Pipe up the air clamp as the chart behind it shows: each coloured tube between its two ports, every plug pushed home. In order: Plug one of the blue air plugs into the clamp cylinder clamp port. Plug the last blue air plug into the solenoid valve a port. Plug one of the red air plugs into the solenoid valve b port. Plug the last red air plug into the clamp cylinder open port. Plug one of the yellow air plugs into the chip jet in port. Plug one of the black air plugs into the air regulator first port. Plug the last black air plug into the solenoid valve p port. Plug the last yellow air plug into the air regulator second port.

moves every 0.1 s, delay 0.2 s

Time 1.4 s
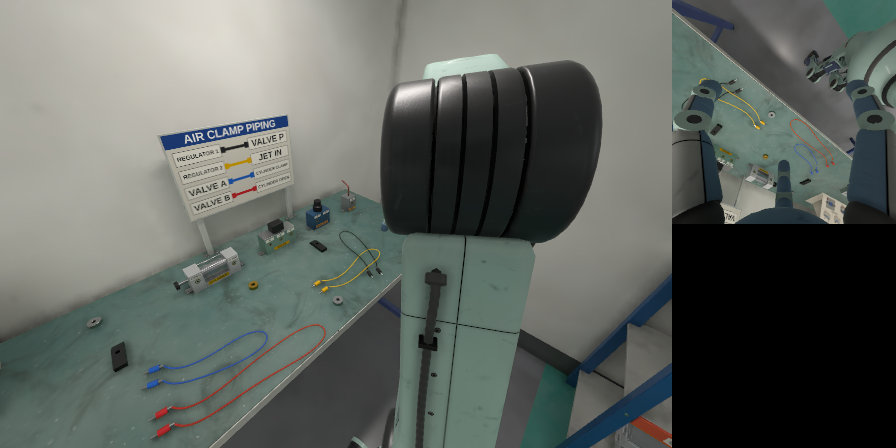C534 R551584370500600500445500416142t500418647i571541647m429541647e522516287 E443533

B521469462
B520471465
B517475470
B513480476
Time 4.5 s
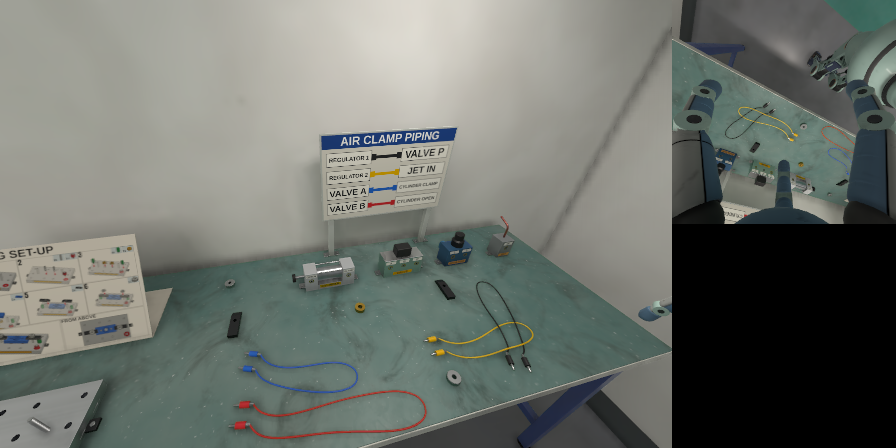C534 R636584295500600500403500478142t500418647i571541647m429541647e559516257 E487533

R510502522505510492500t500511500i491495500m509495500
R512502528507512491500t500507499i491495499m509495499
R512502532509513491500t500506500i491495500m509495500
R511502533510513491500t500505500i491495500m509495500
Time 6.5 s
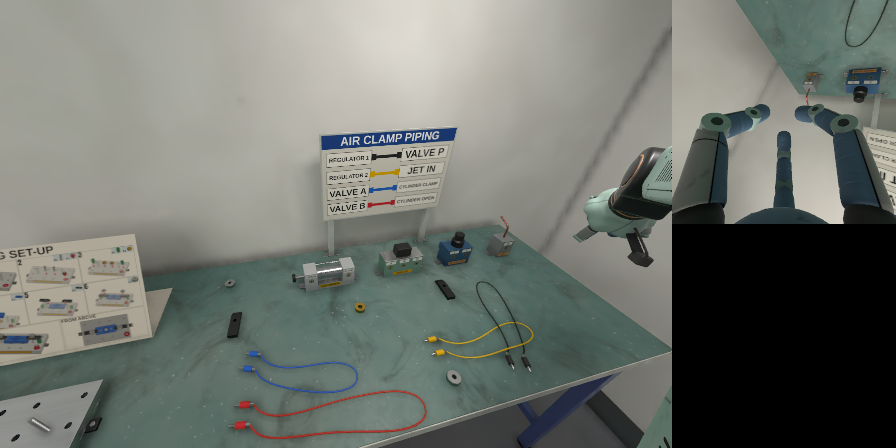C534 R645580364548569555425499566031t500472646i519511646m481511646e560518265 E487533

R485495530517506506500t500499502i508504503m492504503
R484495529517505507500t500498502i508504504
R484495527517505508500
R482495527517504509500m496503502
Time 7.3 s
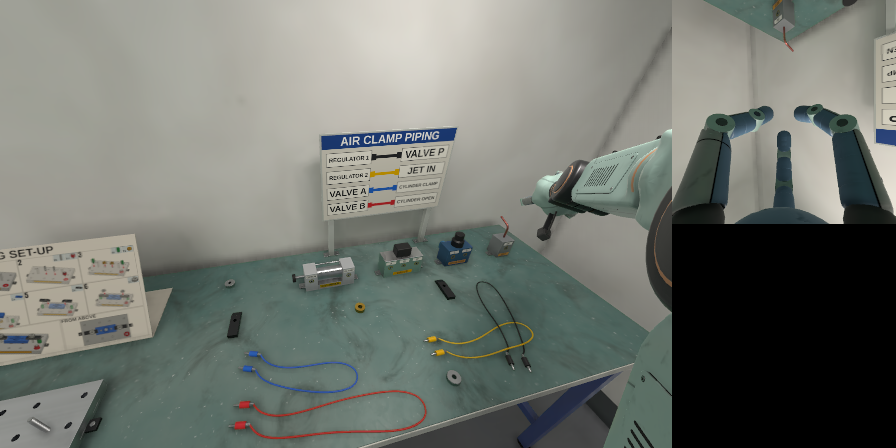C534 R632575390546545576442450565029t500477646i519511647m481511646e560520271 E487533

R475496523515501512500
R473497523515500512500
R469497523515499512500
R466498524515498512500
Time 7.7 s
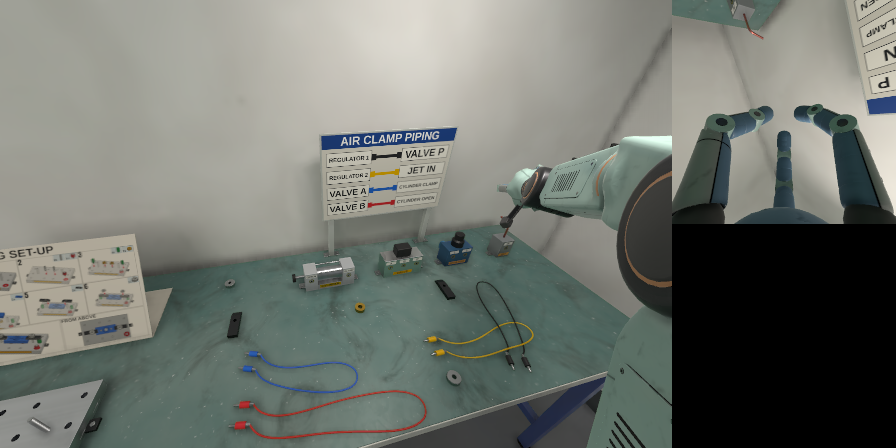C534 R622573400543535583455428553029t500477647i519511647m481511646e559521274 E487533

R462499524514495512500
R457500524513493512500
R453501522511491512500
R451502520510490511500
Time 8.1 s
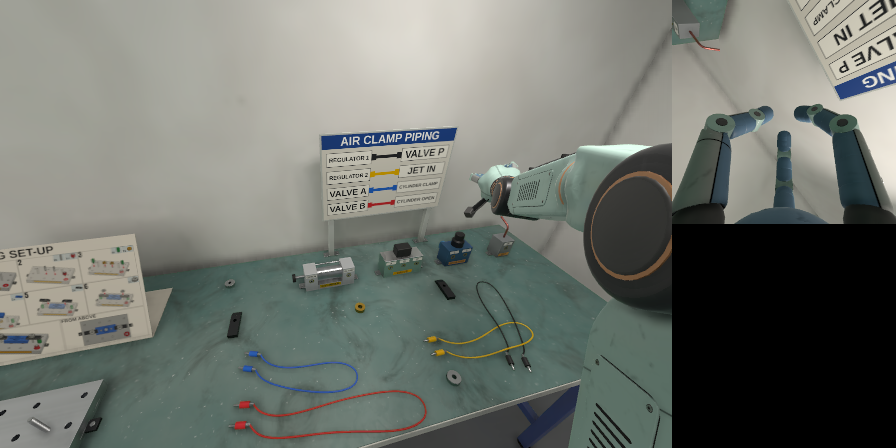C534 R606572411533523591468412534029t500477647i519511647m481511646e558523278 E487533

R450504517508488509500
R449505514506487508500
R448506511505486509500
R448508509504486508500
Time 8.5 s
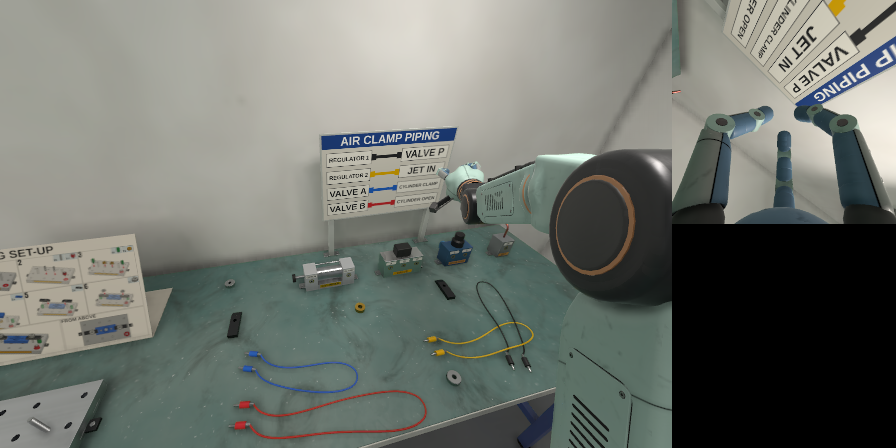C534 R584573420516514598478404517029t500477647i519511647m481511646e556525283 E487533

R449509506502486507500
R448511504501485507500
R449512501499485507500
R449514499498485507500
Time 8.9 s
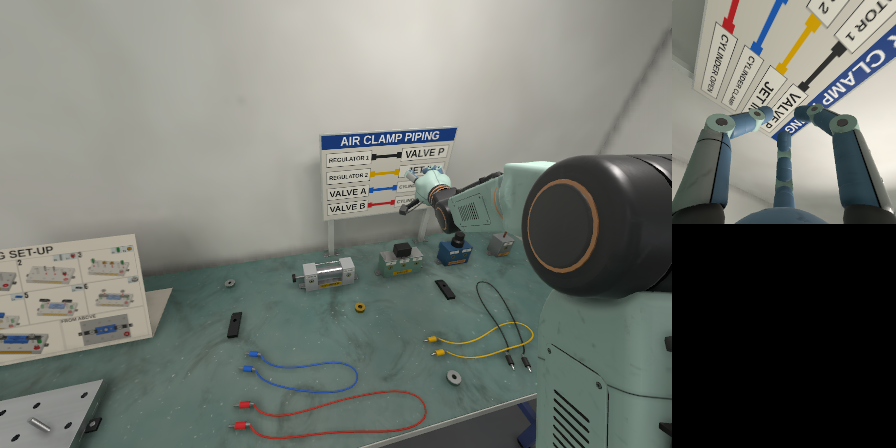C534 R561576424494510599488401509029t500477647i519511647m481511646e553527286 E487533

R450514496497485506500
R450516493496484506500
R451518491495484506500
R452519489495485506500
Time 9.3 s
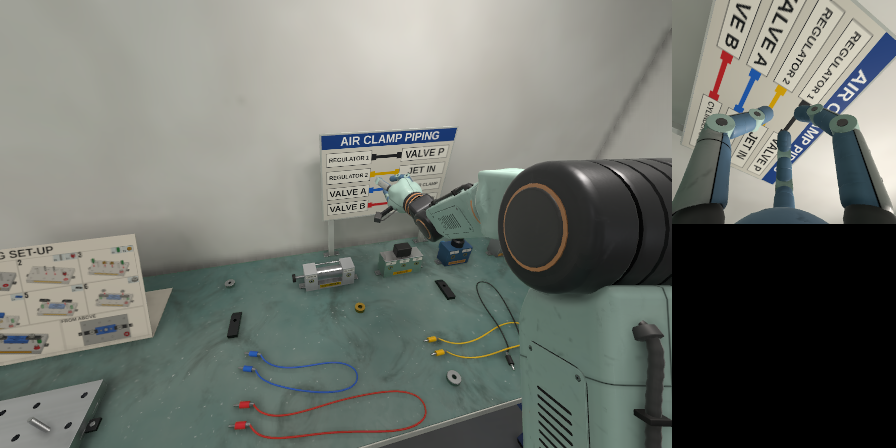C534 R538582423472511595496401511029t500477647i519511647m481511646e551529289 E487533

R453519486494485505500
R453520484492485504500
R456521482491486504500
R457522480491486504500
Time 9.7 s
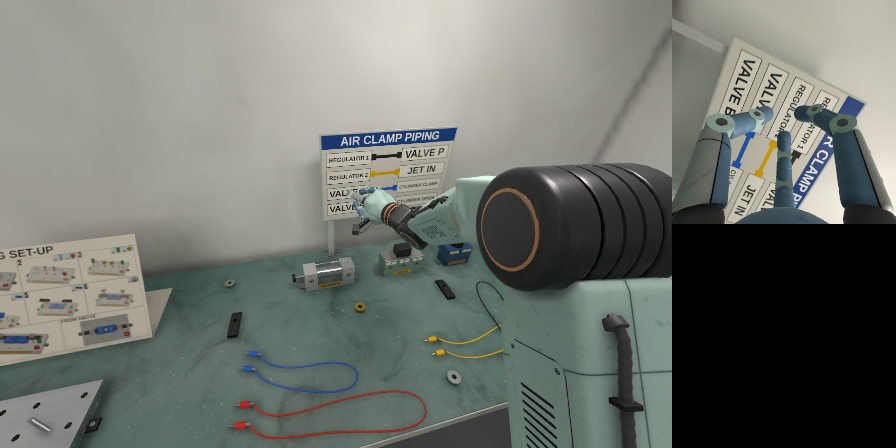C534 R516591417450516585501402519029t500477647i519511647m481511646e548531292 E487533

R458523478490486503500
R460524476489486503500
R461524474489486503500
R462525472488487502500
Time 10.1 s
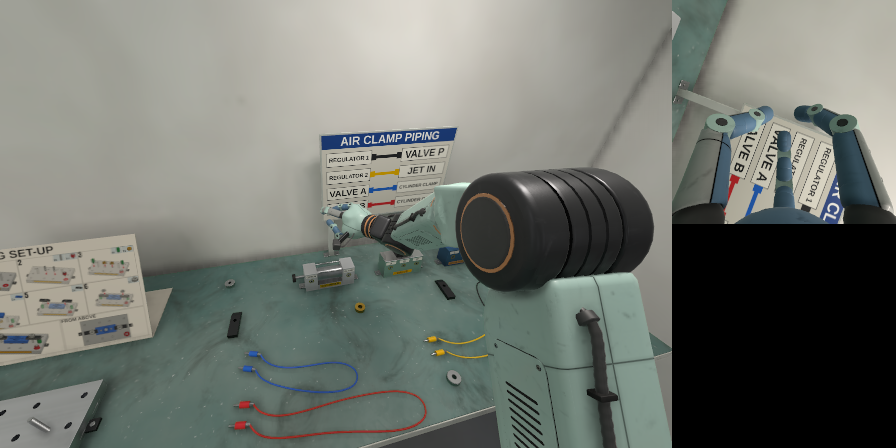C534 R496601408433524570501406533029t500477647i519511647m481511646e544533295 E487533

R464526470486487501500
R467526469486488501500
R469526469486489500500
R469527467485489499500
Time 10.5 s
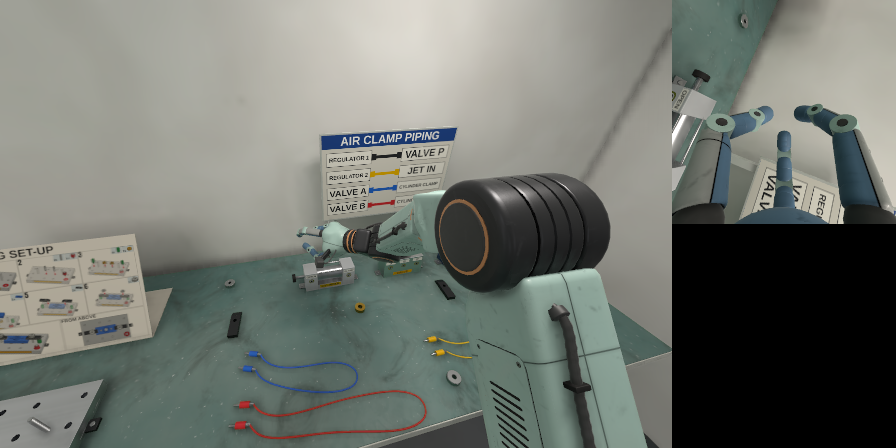C534 R479612395420533551496414551029t500477647i519511647m481511646e541535297 E487533

R471527465484490499500
R473527464483490499500
R476527465483491498500
R477526465483493497500
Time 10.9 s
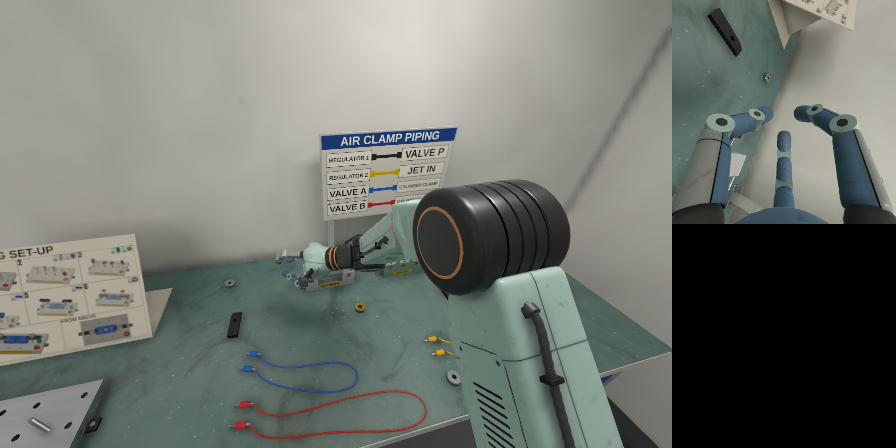C534 R466624379415543529487428568029t500477647i519511647m481511646e536538299 E487533

R478525465483494496500
R482523468484495496500
R487517476488497497500
R492511485492498498500
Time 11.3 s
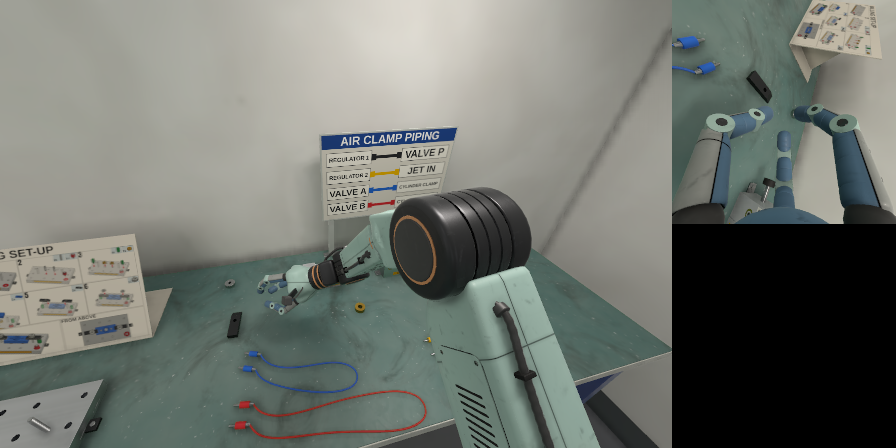C534 R456636363415552508477448582029t500477647i519511647m481511646e531541301 E487533

R496506492
R498502497498500499500
hold
hold
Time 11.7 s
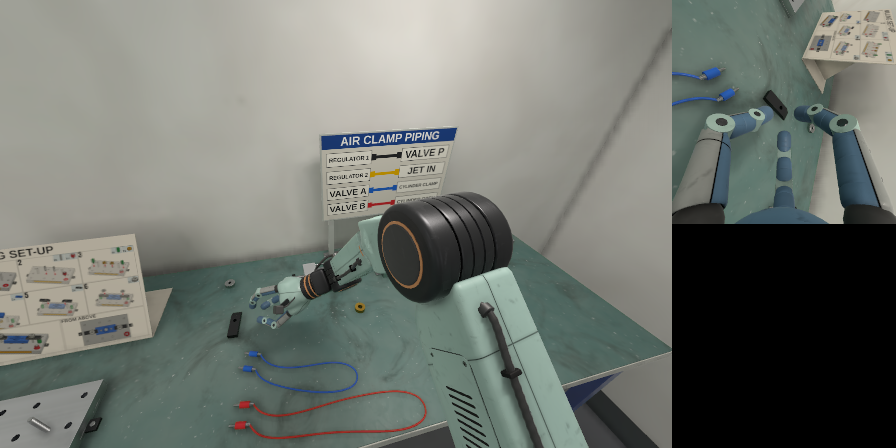C534 R453640357416554501474458587029t500477647i519511647m481511646e528543302 E487533

hold
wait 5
R502510494500501500500
R504520488500502500500
R506527483500503500500
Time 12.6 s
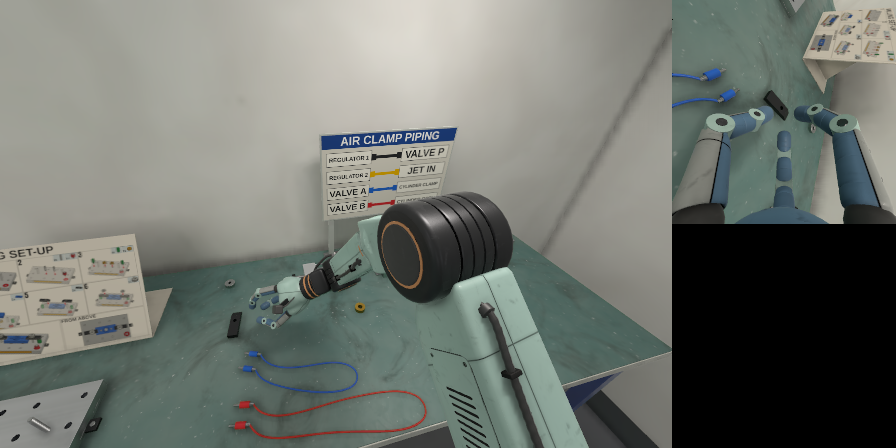C534 R453641357416555501474458587029t500477647i519511647m481511646e528543302 E487533

R507532479500504500500
R507535477500504500500
R506533479500504500500
R505526484500503500500
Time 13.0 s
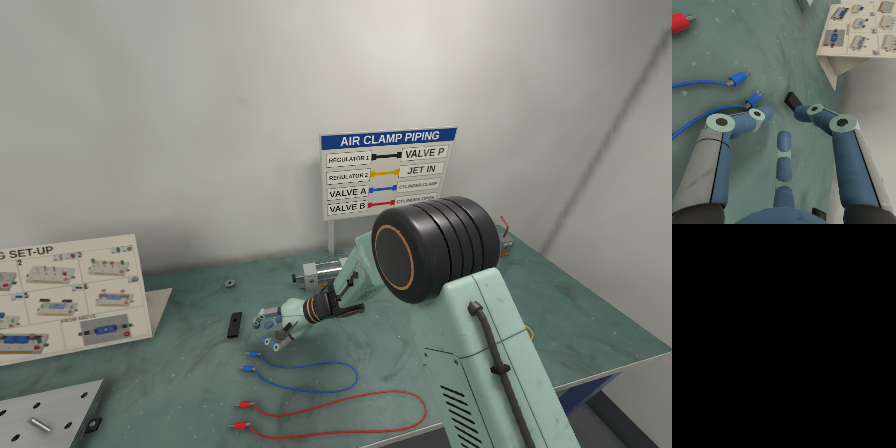C534 R455653349416554505478458588029t500477647i519511647m481511646e526545304 E487533

R504518489500502500500
R502510494
R500503497
R500501499
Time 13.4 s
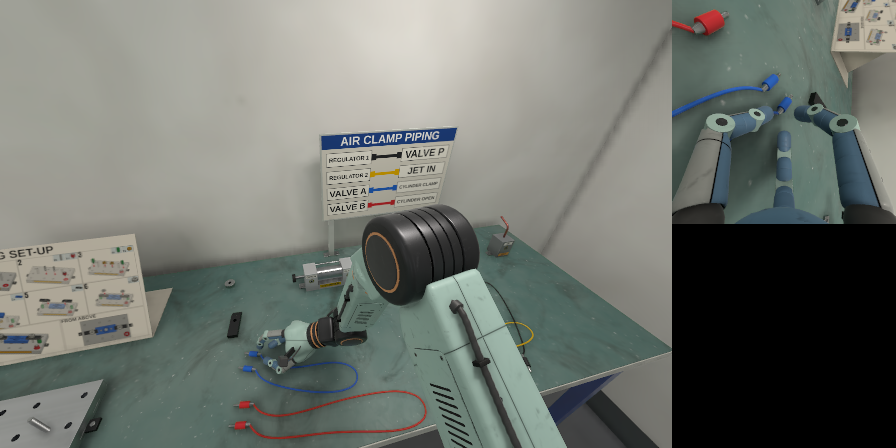C534 R457663343416554509482458589029t500477647i519511647m481511646e524549307 E487533

hold
R500500500
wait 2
R494497502500498498500t500501500i499500500m500499500
R487495503500496496500
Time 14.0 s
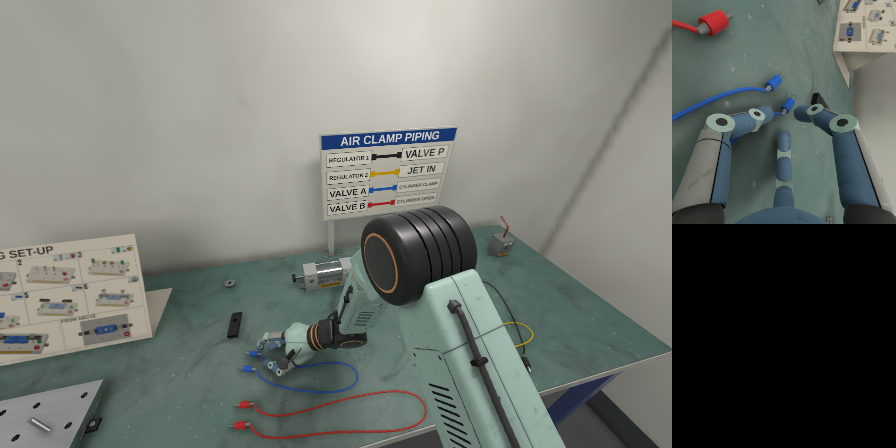C534 R457664342416554508482458589029t500477647i519511647m481511646e524550307 E487533

R483495504500495494500
R482496504500495494500
R484500503500496495500
R489506502500497497500
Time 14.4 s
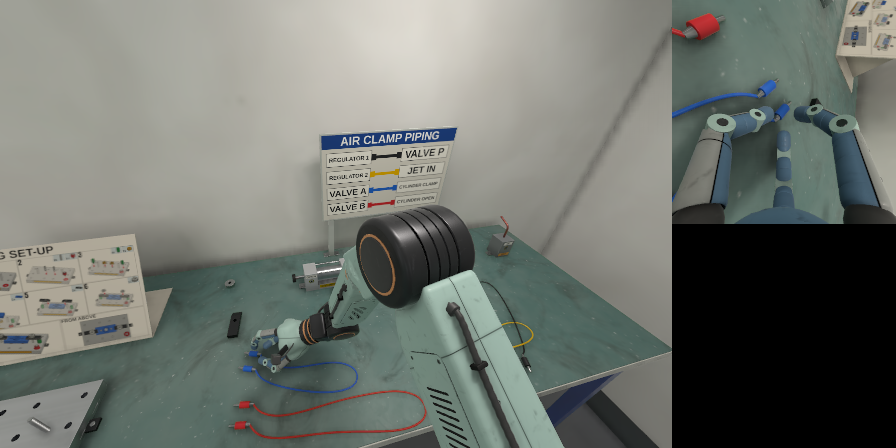C534 R453662343419559504475459588028t500478646i519511647m481511646e522549305 E487533

R494509500
R497509500
R499508500
R500505500
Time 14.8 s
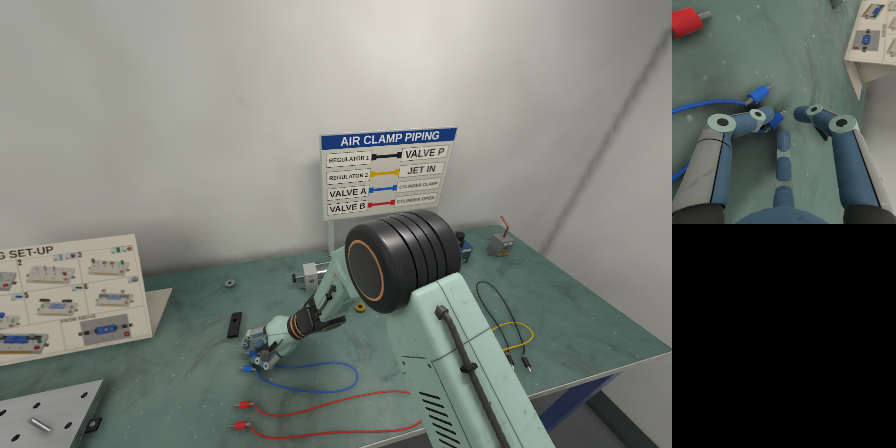C534 R447664344422563500469461587027t500478646i519511647m481511646e519551305 E487533

hold
R500503501500500499500t500498501
hold
Rt500497502
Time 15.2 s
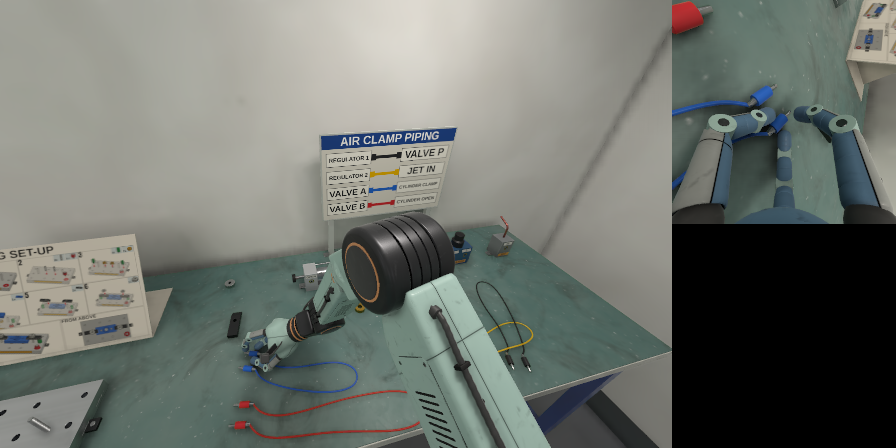C534 R447666344422562501469461587026t500480646i519511647m482511646e518552306 E487533

R500503501500500500500t500502502i495497500m503497501
R500502501t500503501
R500501501t500504500m504497500
Rt500504500i495497499m505496499
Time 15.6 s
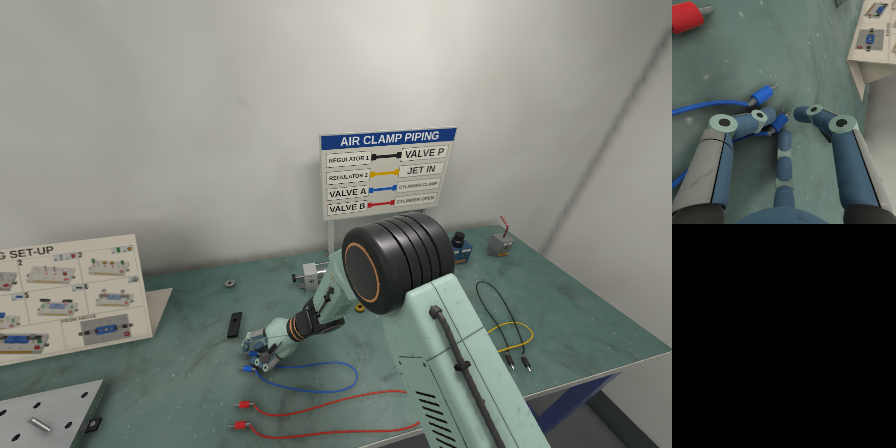C534 R447666344422563500469461587024t500481646i518510647m483511646e518552306 E487533

R500501500t500503499i496497498m504497498
R500501500t500505498i493496496m507495496
Rt500502498i497498498m504497497
R500501500t500502499m503496498
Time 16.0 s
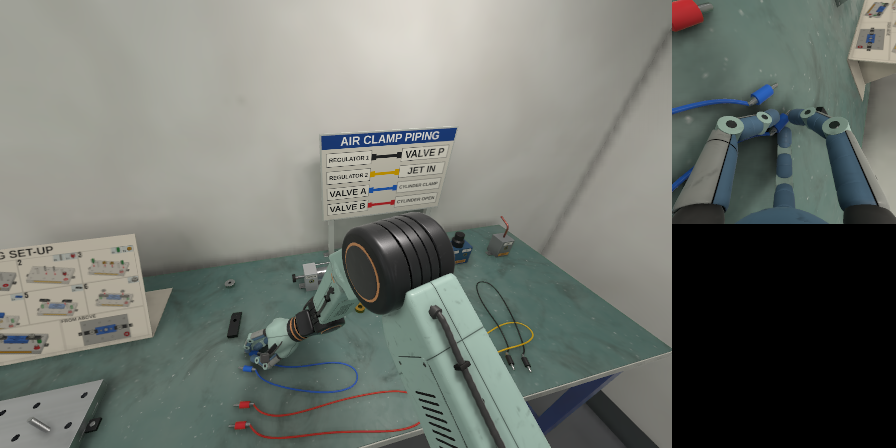C534 R447666344422563500469461587013t500486646i512507646m487509647e518552306 E487533

Rm502496499
R500501500
hold
hold
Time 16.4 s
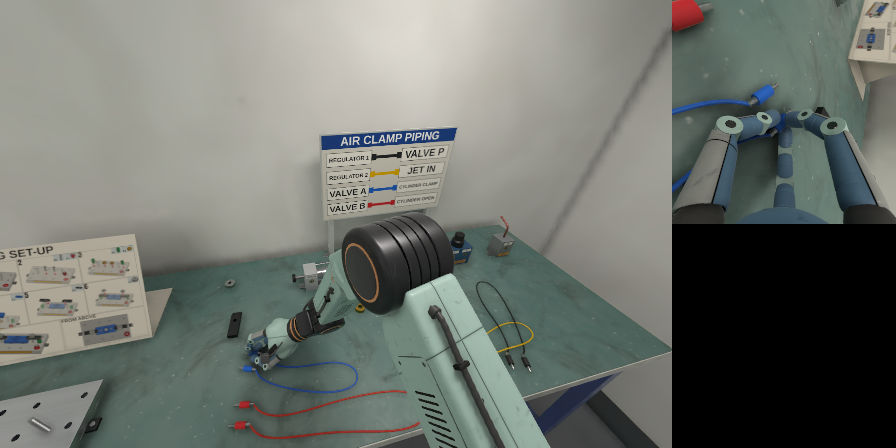C534 R447667344422563500469461587010t500486646i509505644m488509646e518552306 E487533

Rt500503499i499499500m504494497
R500498500t500504499i498499499m505494497
R500495500i497499499m506493497
R499492500i499499499m505494497
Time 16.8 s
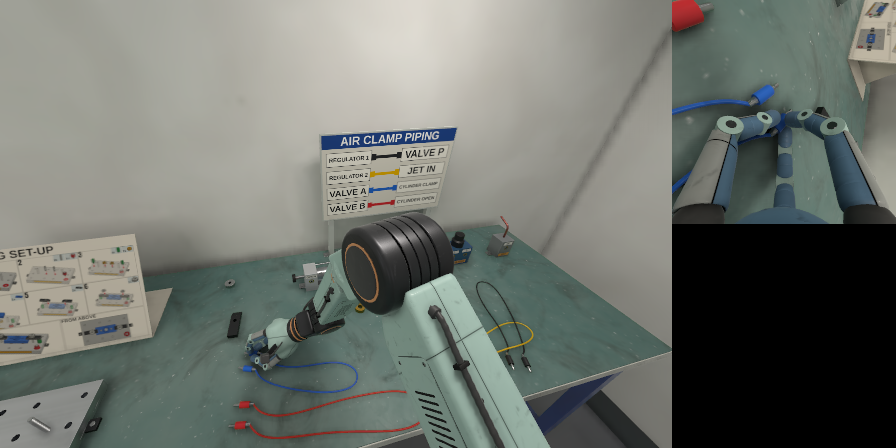C534 R447667344422563500469461587009t500487646i508505644m488509646e518552306 E487533

R500490500t500502499i501501501m502496499
R500488500
R500486500
R500486500
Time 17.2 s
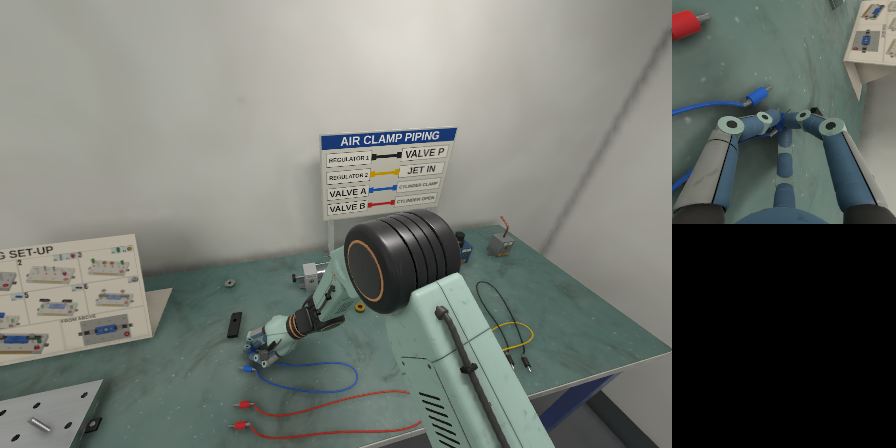C534 R447663344422563500469461587009t500486646i507504644m488508647e519550305 E487533

R500488500
R500493500
hold
hold
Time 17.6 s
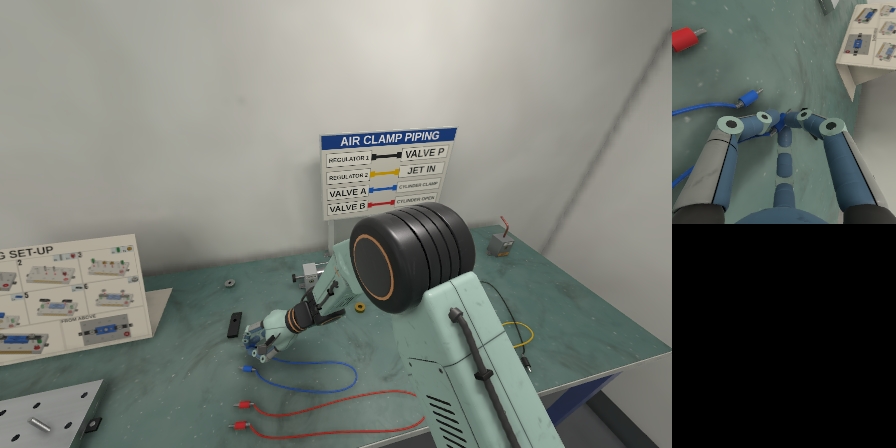C534 R447657344422563500469461587010t500486646i508505644m488508647e520546302 E487533

R507491502
R514481504500501500500
R521473506500502500500
R526470508500504500500t500503498m502495498
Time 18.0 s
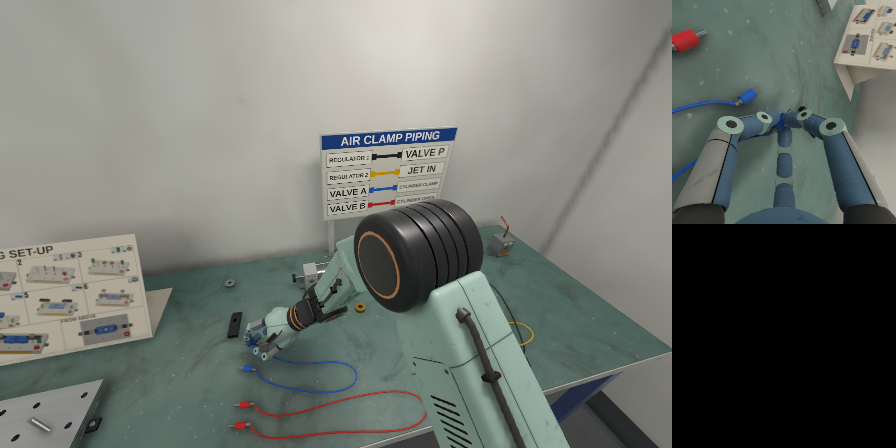C534 R449654345422563501469461587010t500486646i508505644m488508647e522545301 E487533

R533472509500507501500
R538477510500510501500
R541485512500513501500
R544492513500516501500
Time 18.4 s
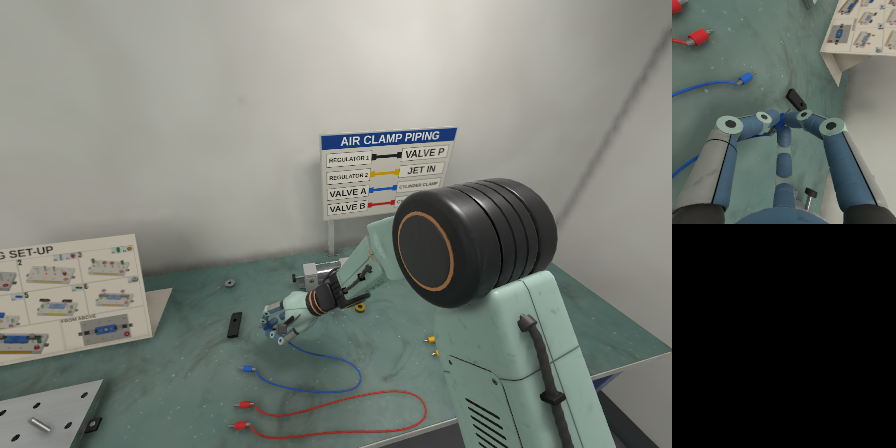C534 R462642348422562508477460589010t500486646i508505644m487508647e530536295 E487533

R544498512500518501500
R543500512500518501500
R543501512500518501500t500503499
R542502512501518501500
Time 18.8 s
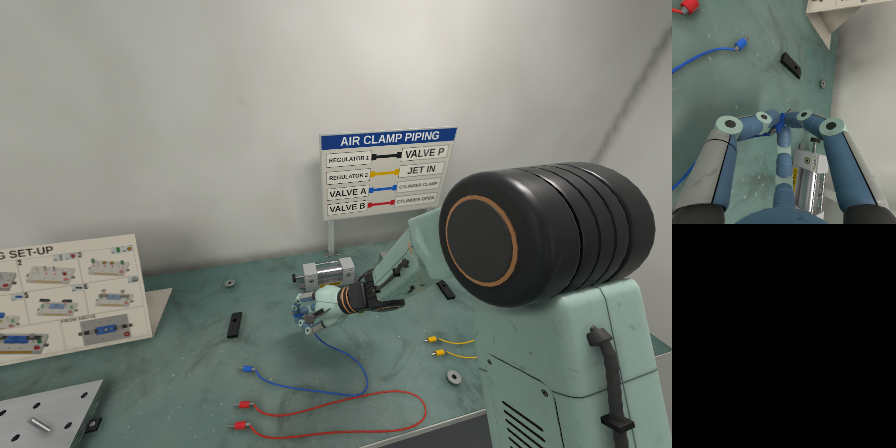C534 R481639354425561527501460592010t500486646i508505644m487508647e538530290 E487533

R543504512501518501500
R543505511501518501500t500504499
R543506512501518501500i499499499m504495497
R542508512501518500500t500505498
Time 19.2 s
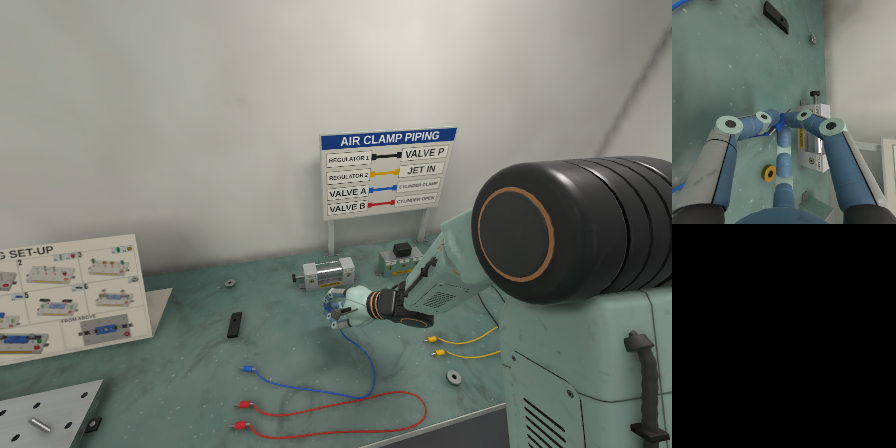C534 R500640359434559546526460588010t500485646i508505644m487508647e544528288 E487533

R542510512500519500500t500506498i498499499m505494497
R542510512501519500500t500506497i497498499m506494496
R543512512501518500500t500506497
R542513512501518501500m506493496
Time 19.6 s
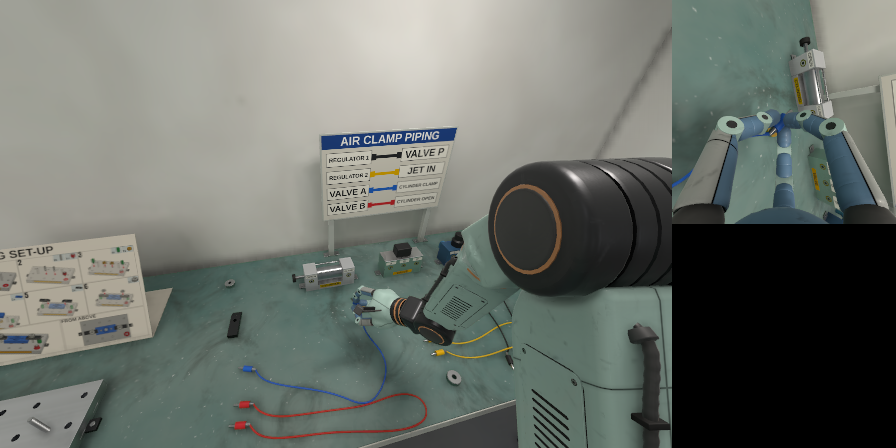C534 R520644365448557563549460577008t500486646i507504643m487508646e548529289 E487533

R541513512501518501500
R540514512501518500500
R538514515501517500500
R532514516501515500500
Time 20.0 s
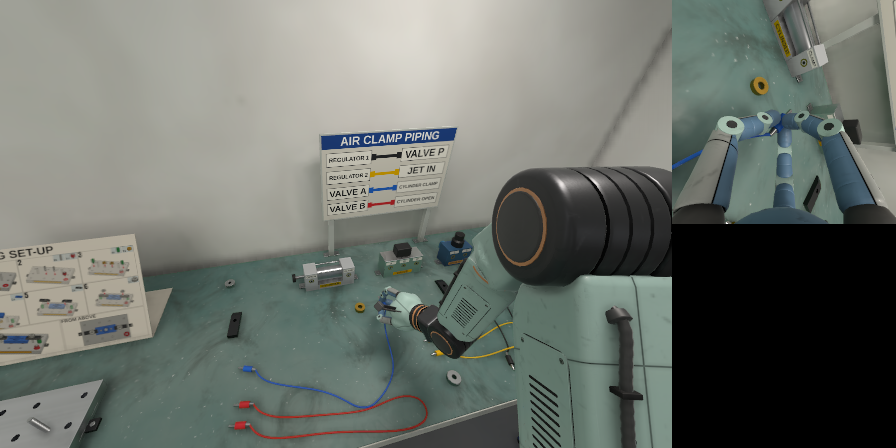C534 R539649370466556576568459561007t500487646i505503643m488508646e552532294 E487533

R520512516501511500500
R507508514501506499500
R501505509t500505498i501500500m504493497
R500502504500501500500t500504499i501501501m503494498
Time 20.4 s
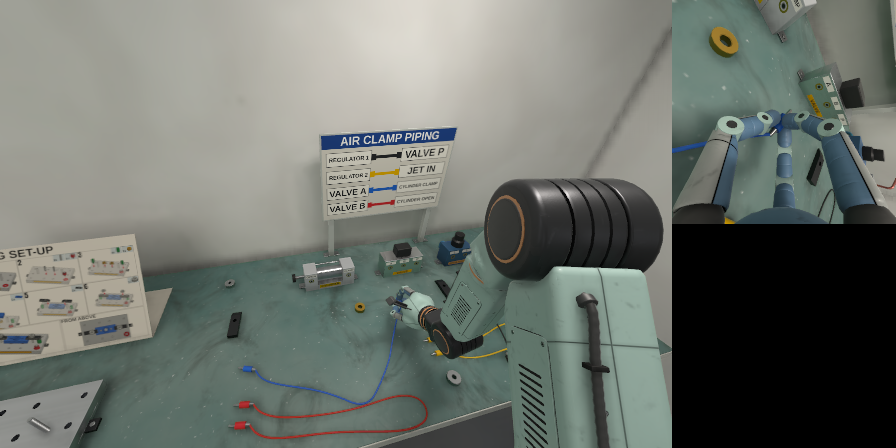C534 R551655377481555582579459546007t500487646i505503643m488508646e555537300 E487533

hold
R500500501t500503498i503502501m502496498
Rt500503498m502496498
R500500500
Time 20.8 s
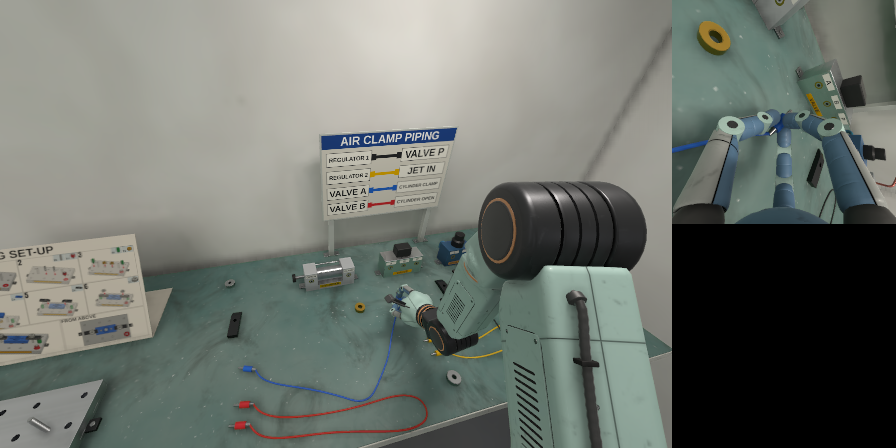C534 R551656379482555582579459545008t500486647i506504644m487508647e555539302 E487533

hold
hold
R502500511499500500500
R504500523497499499500
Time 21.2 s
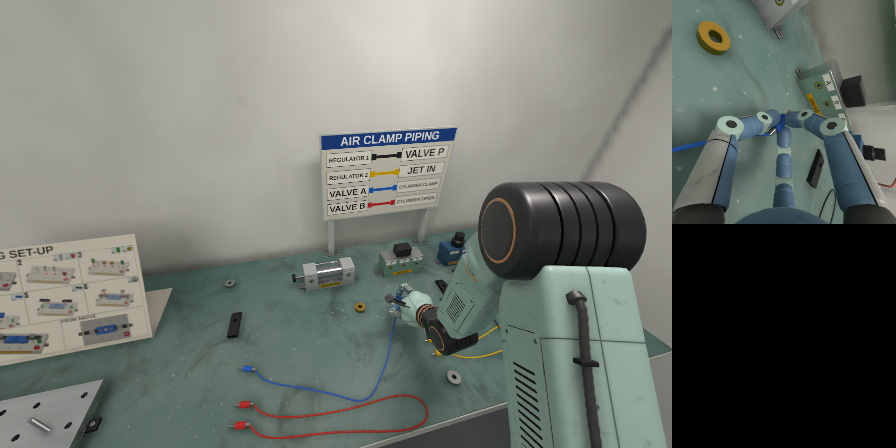C534 R551656379482555582579458545010t500486646i508505644m486508647e555539302 E487533

R506501531495497499500
R507501533495497499500
R506500528496498499500
R504499520497499499500
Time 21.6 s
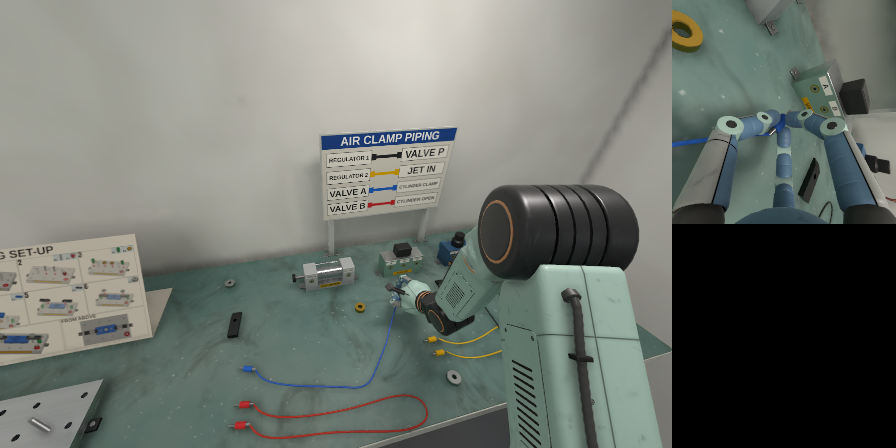C534 R553656389481559578577460549010t500486646i509505644m486508647e556540304 E487533

R502499511498499499500
R501500504
R500500501
hold
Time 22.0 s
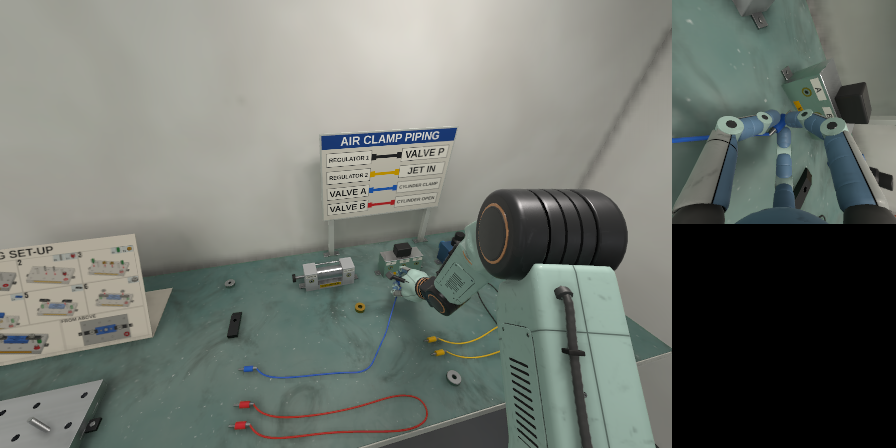C534 R555656397480562576576461552010t500486646i509505644m486508647e557542306 E487533

hold
Rm504497498
hold
hold
hold
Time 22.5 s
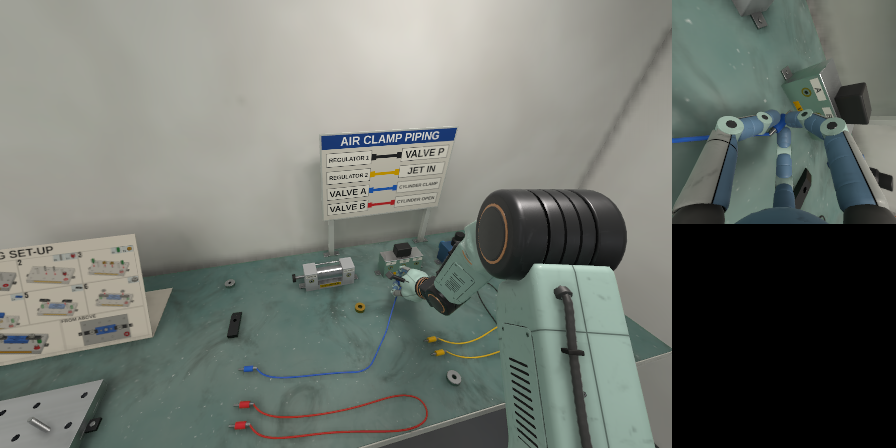C534 R555656397480562576576461552010t500486646i509505644m487508647e557543306 E487533

R498499510500497500500
R497499520500495500500
R497500523500494501500
R496499520501495501500
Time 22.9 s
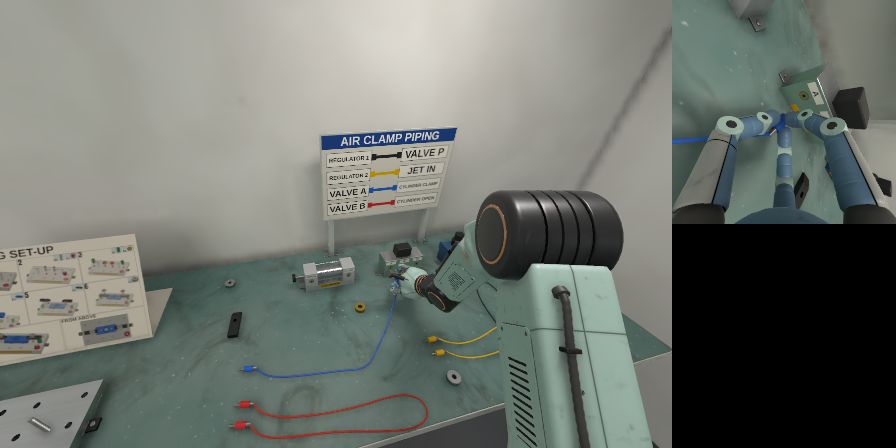C534 R554656400478562575574461554010t500486646i509505644m487508646e557543307 E487533

R498499513501497500500
R499500507
R500501504
R500502503
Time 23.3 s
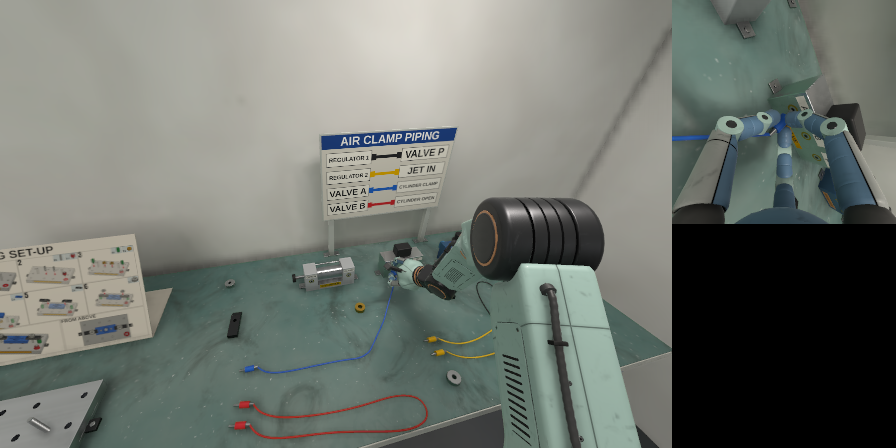C534 R553656407473562574571461558010t500486646i509505644m487508646e558547310 E487533

R500502502
R500501502
R500500503
R499500503
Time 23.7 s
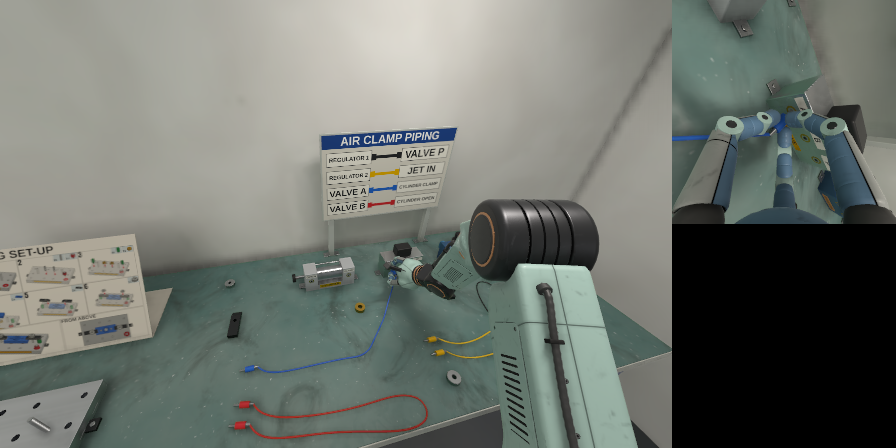C534 R553656408473562574571461558010t500486646i509505644m487508646e558548311 E487533

R499500503
R499500504
hold
hold
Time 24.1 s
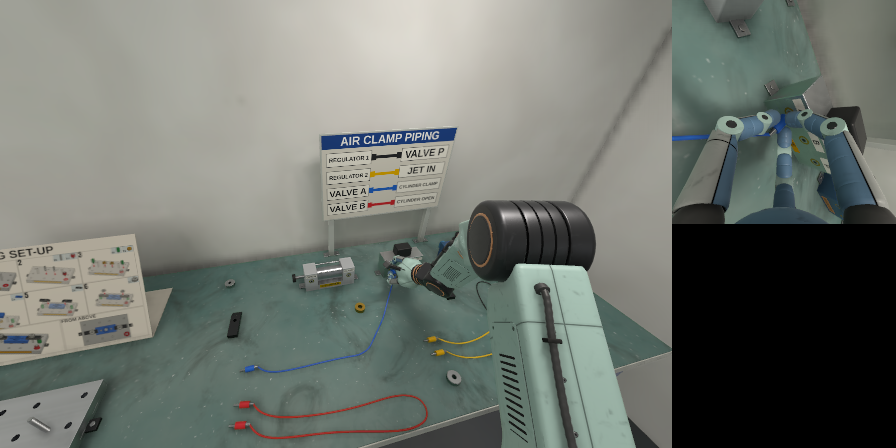C534 R553656410473562574571461558010t500486646i509505644m487508646e558549312 E487533

Rt500504499i499499500m505496498
Rt500504498i498499499
Rt500506497i496497498m508495496
Rt500510495i491495495m513492493
Rt500512494i490494494m516490491
R499500502
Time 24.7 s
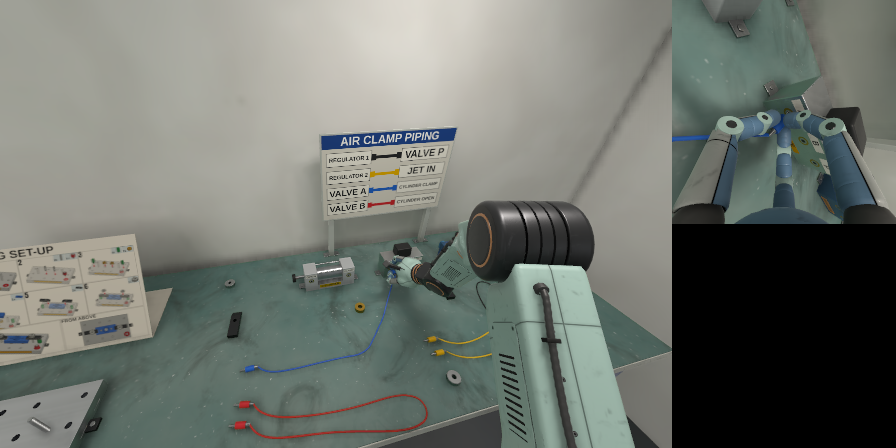C534 R553656410473562574571461558008t500487646i506503643m487508646e558549312 E487533

hold
R499501503i494497496
Rt500510495m512490492
R499500503
